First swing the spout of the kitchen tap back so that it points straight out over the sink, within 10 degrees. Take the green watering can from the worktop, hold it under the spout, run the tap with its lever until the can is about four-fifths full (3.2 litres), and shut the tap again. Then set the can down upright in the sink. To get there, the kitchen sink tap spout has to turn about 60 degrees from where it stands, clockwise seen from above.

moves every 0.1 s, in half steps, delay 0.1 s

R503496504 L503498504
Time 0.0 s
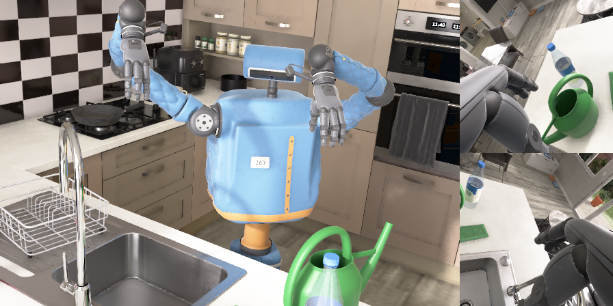C520 R448590614500600500522500402096t517487622i529606624m506607625r482607621e424589695 L572612605500600500478500598096t517513622i529394623m506393625r482393621e627593670

R503492504 L503492504e497508492
R501478506e499484496 L501478506e492512481
R501460506e499468496 L501462506e488506478
R503448506e501456496 L503450504e482496481
R503444506e506450497 L503446504e479490484
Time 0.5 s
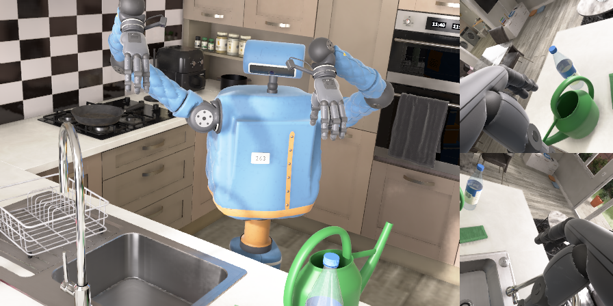C520 R447584614500600500522500402096t517487622i529606624m506607625r482607621e424586694 L572606605500600500478500598096t517513622i529394623m506393625r482393621e626594667

R503450504e504452497 L503450504e479488486
R502454502e502456498 L503456504e481488487
R502462502e497462496 L502464502e483492487
R502476502e494474499 L500478502e483502487
Le488512490
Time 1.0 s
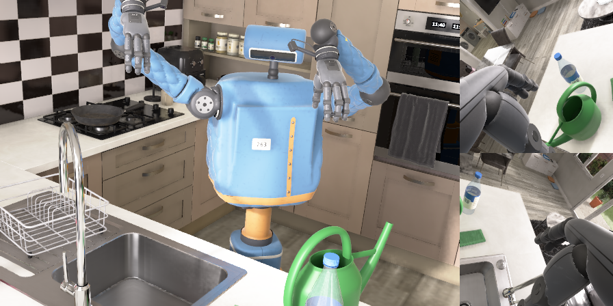C520 R448573614500600500522500402096t517487622i529606624m506607625r482607621e424573694 L572594605500600500478500598096t517513622i529394623m506393625r482393621e621591663

L503498504
hold
hold
hold
R497502507498504498500t500504501i500496501m500495500r500495500 L515496514e515498503
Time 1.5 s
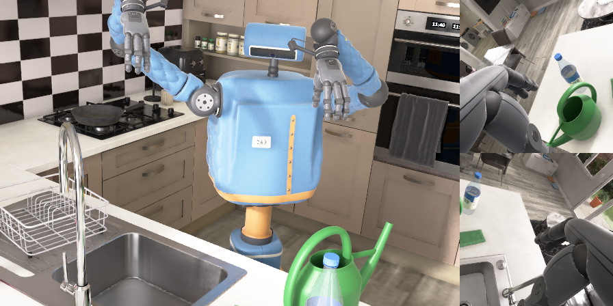C520 R448573614500600500522500402096t517487622i529606624m506607625r482607621e424572694 L572594605500600500478500598096t517513622i529394623m506393625r482393621e620592662

R491510508493510495500t500510502i499490501m500489500r501490500 L529496525e538492509
R485518509490516490500t500511501i499489501m500488500r501488500 L546496540e562488517
R480524512488520488500t500512501i499488500m500488500r501489500 L558496552e578486526
R474532515485524486500t500511500i499489500m500488500r501488500 L572498562e593480540
R472536513485526484500t500505500i500497500m500498500r501494500 L580498569e599476553
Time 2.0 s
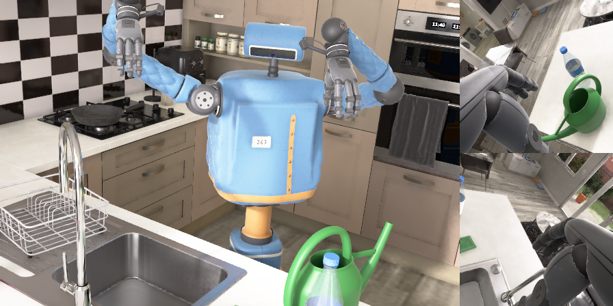C520 R443578615507599492508491401075t517500624i528592625m506593625r483593621e418580697 L583594614500600500478500598096t517513622i529394623m506393625r482393621e633590666

R472538513485528482500t501519500i499490501m500494500r500495500 L582496570e597472566
R472540513483528483500t500503500i500498500m500497500 L582498570e591470577
R474538513483526485500t500510500i500494500 L580498569e584472584
R476536511485526486500t499494499i500502499m500499500e512632410 L577496567e575476588
R474538511485528486500e525616424 L579496567e570482595
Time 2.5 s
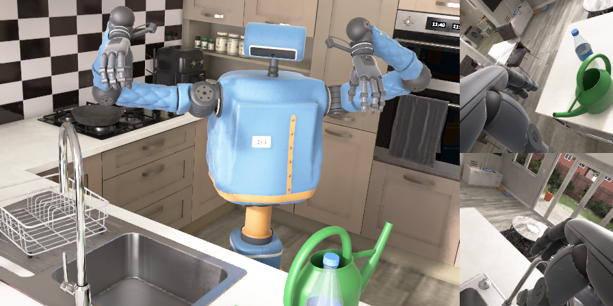C520 R436588617519594472480475405056t517513624i527584625m506586625r484586621e409612690 L604594632500600500478500598096t517513622i529394623m506393625r482393621e659583685

R470542514487528484500e525600457 L582498568e564494594
R470540516487528484500e519584484 L582496572e558514583
R469540518485530484500e515576505 L580496573e552528574
R470542516485530484500e513572518 L580498571
R472542513485528484500e513568526 L582498568
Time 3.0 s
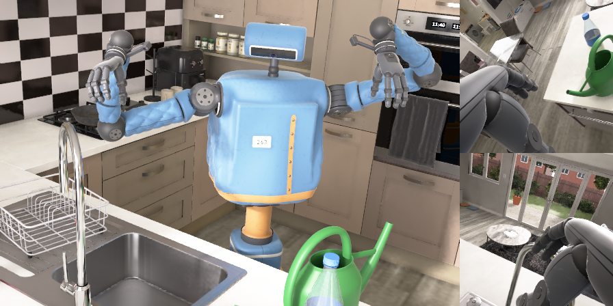C520 R428600619523585452451468419062t516507623i527586624m506586625r484586621e416639679 L626594650500600500478500598096t517513622i529394623m506393625r482393621e677584709

R472540511485528484500e512564532 L574498562
R472538511485528484500e513562538 L563498554
R472538513483528483500e517560540 L546498540
R472540513483528483500e526564530 L531498527
R472542511485528484500 L515498516
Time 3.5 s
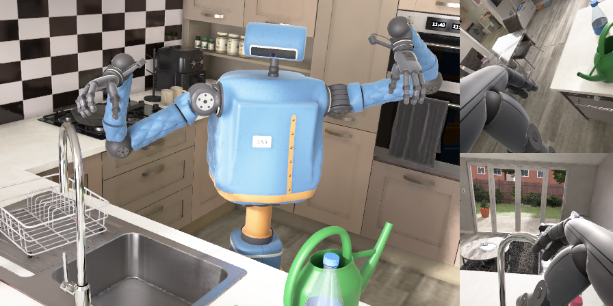C520 R420611621520572434427466441062t516507623i527586624m506586625r484586621e420657688 L643594664500600500478500598096t517513622i529394623m506393625r482393621e686593726

R473540509485528484500
R474540511483528483500
R474540511483528483500
R474540511485528482500
R474540511485528484500
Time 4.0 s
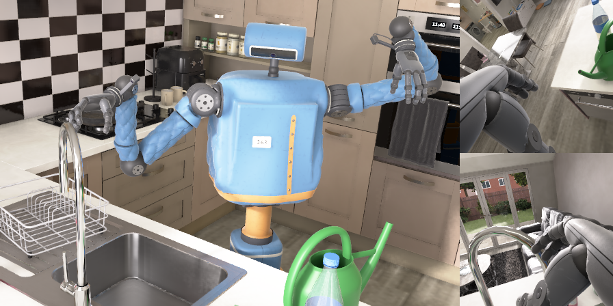C520 R412622623511558419409473468062t516507623i527586624m506586625r484586621e431675692 L644594665500600500478500598096t517513622i529394623m506393625r482393621e686594728

R474540511483528485500
R475540511483528483500
R475540509483528483500
R473540509483528483500
R474540511485528482500
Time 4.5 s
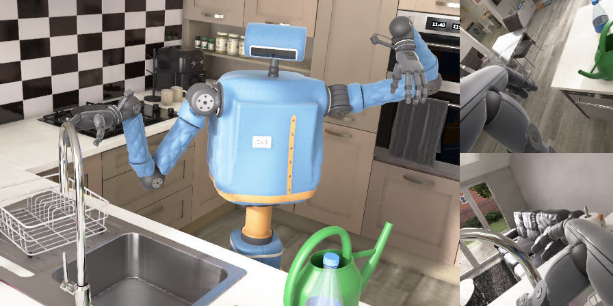C520 R405632624498545411402484494062t516507623i527586624m506586625r484586621e447687694 L644594665500600500478500598096t517513622i529394623m506393625r482393621e686594728

R475540509485528484500
R478536500485524486500e552518495
R478532492488518490500
R482526477493512493500
R487520462
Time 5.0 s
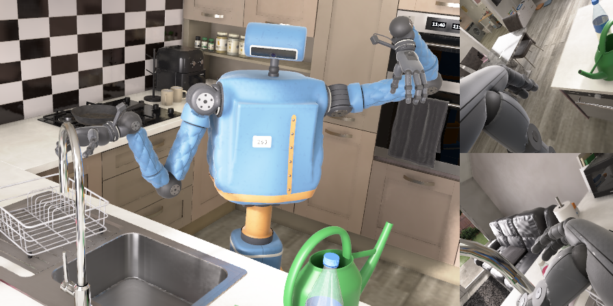C520 R397643624481533408402499519062t516507623i527586624m506586625r484586621e462694693 L644594665500600500478500598096t517513622i529394623m506393625r482393621e686594728

R489516453
R489516453
R489512461
R491508471
R495504485
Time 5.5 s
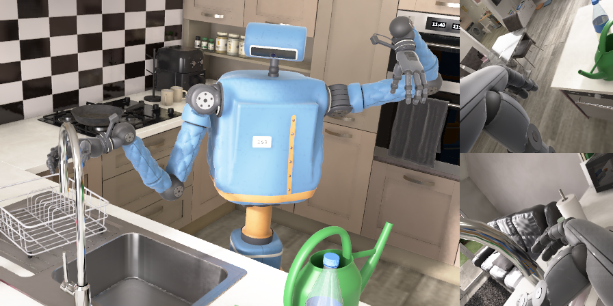C520 R395648612480533408402500521062t516507623i527586624m506586625r484586621e465693687 L644594665500600500478500598096t517513622i529394623m506393625r482393621e686594728

R499500496
hold
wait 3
R499496504 L501496504
R499496506e493500505 L499496504
L499496504
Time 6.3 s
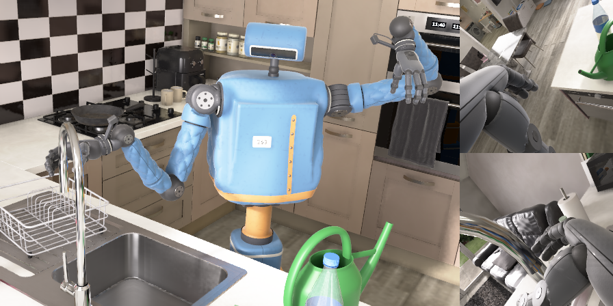C520 R394648610480533408402500521062t516507623i527586624m506586625r484586621e465693685 L644594665500600500478500598096t517513622i529394623m506393625r482393621e686594728

hold
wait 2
Rt500506500i499494500m500495500r500495500
hold
Rt500506500m500495500r500495500
Rt500505500i500495500m500495500r500495500
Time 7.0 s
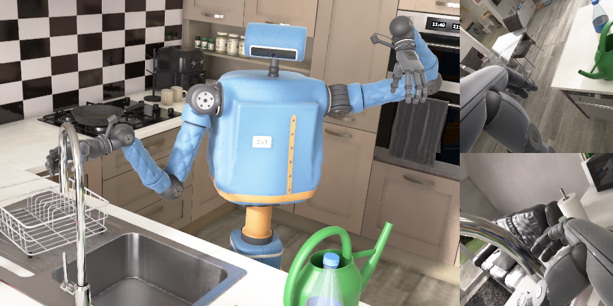C520 R394648610480533408402500521055t516511623i527582625m506583625r484583621e464693686 L644594665500600500478500598096t517513622i529394623m506393625r482393621e686594728

Rt500504500i500495500m500495500r500495500
Rt500504500i500495500m500495500r500495500
Rt500504500i500495500m500495500r500495500
Ri500496500m500495500r500495500
Rt500503500i500495500m500495500r500495500
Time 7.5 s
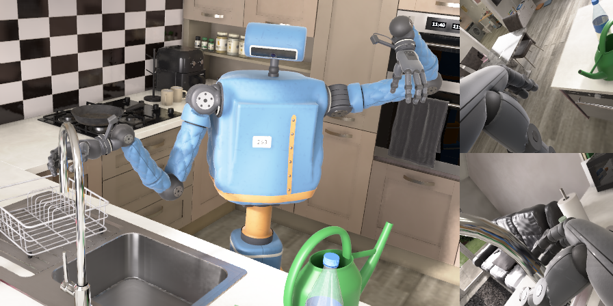C520 R394648610480533408402500521042t517517623i526575625m506575625r485576621e464693686 L644594665500600500478500598096t517513622i529394623m506393625r482393621e686594728

Rt500503500i500496500m500495500r500495500
Rt500504500i500496500m500495500r500495500
Rt500504500i500496500m500495500r500495500
Rt500504500i500496500m500495500r500495500
Rt500504500i500496500m500495500r500495500
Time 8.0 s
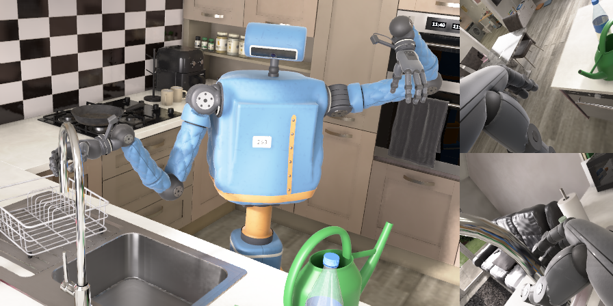C520 R394648610480533408402500521031t517521623i526569624m506569625r485569621e464693686 L644594665500600500478500598096t517513622i529394623m506393625r482393621e686594728

Rt500504500i500496500m500495500r500495500
Rt500504500i500496500m500495500r500494500
Rt500504500i500496500m500500499r500499500
Rt500504500i500495500
Rt500499500i500495500m500502500
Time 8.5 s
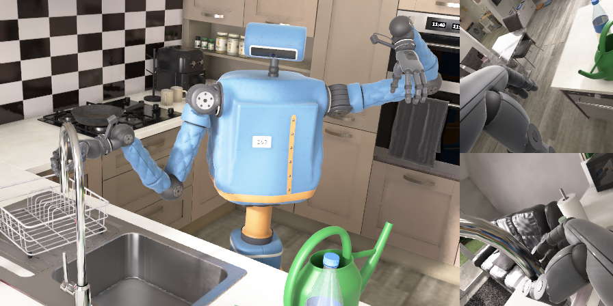C520 R394648611480533408402500521019t517527623i525563625m506562625r486562621e464693686 L644594665500600500478500598096t517513622i529394623m506393625r482393621e686594728

Ri500495500
Ri500495500
Rt501514497i499493498m500497499r500497499
Rt503529490i499486493m500492496r500495498
Rt504536485i499483491m500490495r500495498
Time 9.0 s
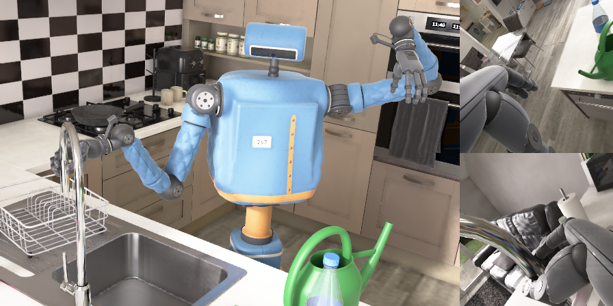C520 R394648610480533408402500521016t517528623i524556625m506564625r486563621e464693686 L644594665500600500478500598096t517513622i529394623m506393625r482393621e686594728

Rt505534485i499482491r500494498
Rt505536483i498481491m500491497
R497496507t505535483
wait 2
R509498515498504500500
R524498522498508500500
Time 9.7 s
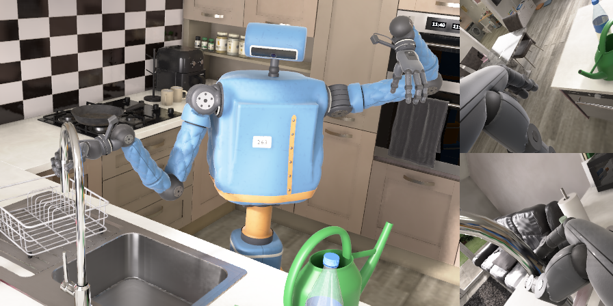C520 R395648610480533408402499520009t516533622i524555623m506561623r486562621e464693686 L644594665500600500478500598096t517513622i529394623m506393625r482393621e686594728

R544498529498512498500e540514509
R558498530496514499500e535516526
R570498526494516501500e527516536
R575498521494516501500e521512535
R576498515494516499500e515508526
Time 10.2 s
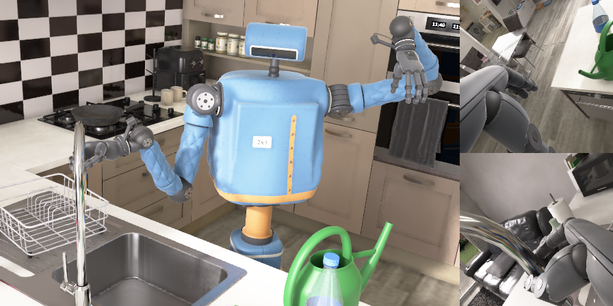C520 R407648614470531410405499532009t517532623i524555623m506560623r486561620e473696690 L644594665500600500478500598096t517513622i529394623m506393625r482393621e686594728

R577498510494516499500e509504517
R580498504494516501500e501502508
R579498500494516501500e495498495
R576498494494516501500t504536482i499484492m500494497e492494481
R575498488494516501500e494492469
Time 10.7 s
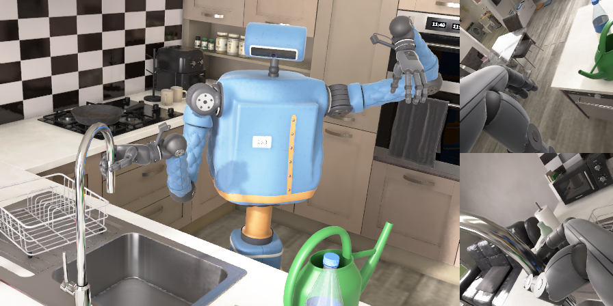C520 R427649614454527415412499547007t518532623i524553623m506559623r486561620e474697692 L644594665500600500478500598096t517513622i529394623m506393625r482393621e686594728

R574498484494514501500t503535482e516492463
R568498483496512501500e536494463
R557498490496510501500r500494498e537494471
R542498496496506501500t502533483i499485493
R527496505t504534482i499484492r500496499
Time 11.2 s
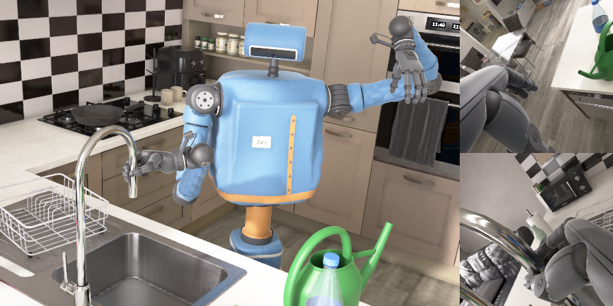C520 R443649607442524422420499560005t518534622i524553622m506558622r486561620e479694682 L644594665500600500478500598096t517513622i529394623m506393625r482393621e686594728

Rt504533483
hold
hold
Rt502525489i499488494m500496498r500497499
Rt500509497i500496498m500498499r500499500
Rt500499500i500501500m500501500r500501500
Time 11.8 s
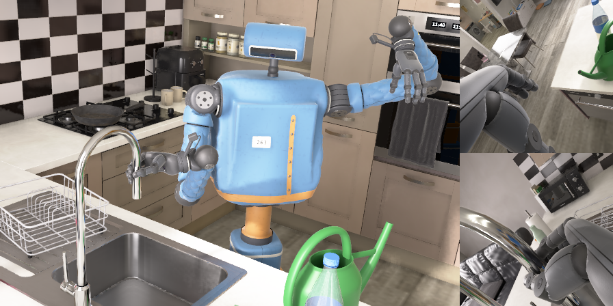C520 R445649606441524423420499561004t519535622i524553622m506558622r486562620e480694680 L643594665500600500478500598096t517513622i529394623m506393625r482393621e686594728

Rt500499500i500501500m500501500r500501500
Rt500500499i500501500m500502500r500502500
Rt500500499i500501499m500502499r500502500
Rt499496500i501506500m500505500r499506500
Rt499489500i501515500m500513500r499511500
